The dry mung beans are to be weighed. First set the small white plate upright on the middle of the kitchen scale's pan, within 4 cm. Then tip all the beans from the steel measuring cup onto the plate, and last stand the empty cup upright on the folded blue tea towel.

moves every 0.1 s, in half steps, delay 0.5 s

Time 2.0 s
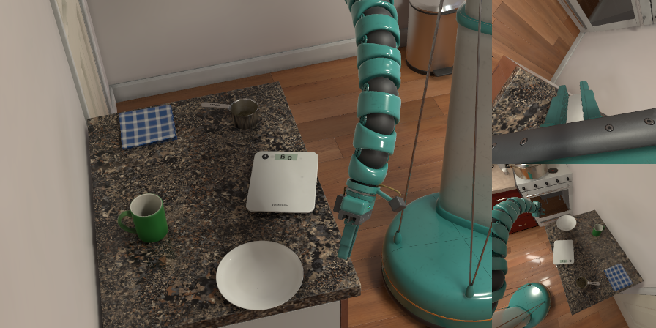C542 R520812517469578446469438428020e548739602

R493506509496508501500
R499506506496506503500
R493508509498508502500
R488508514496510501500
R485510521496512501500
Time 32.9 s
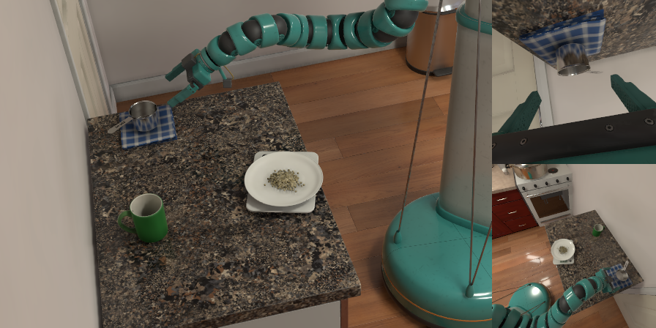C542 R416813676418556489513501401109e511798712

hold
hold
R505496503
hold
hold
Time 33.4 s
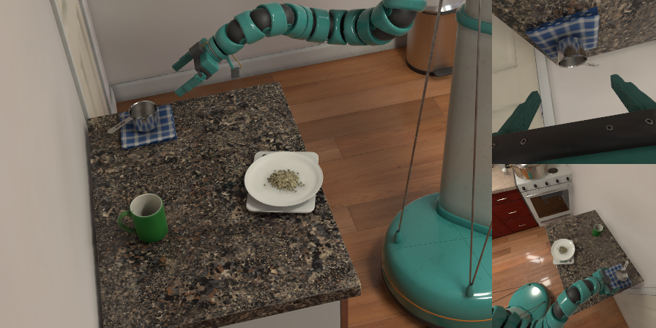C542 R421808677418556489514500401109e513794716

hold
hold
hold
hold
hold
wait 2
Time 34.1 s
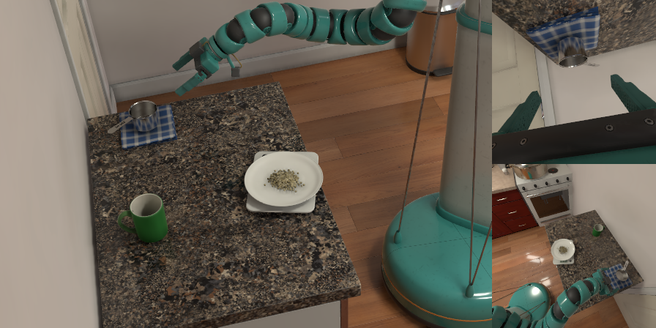C542 R421807677418556489514500401109e513794716

hold
hold
hold
hold
hold
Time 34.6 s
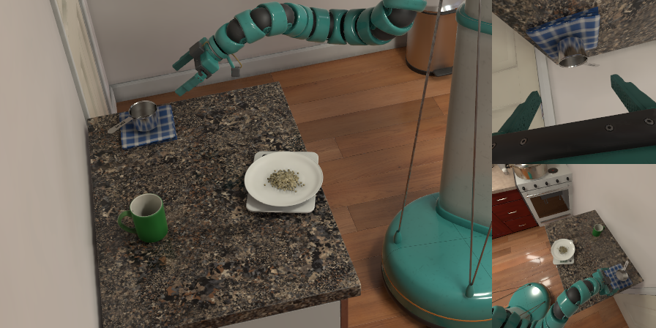C542 R421807677418556489514500401109e513794716

done
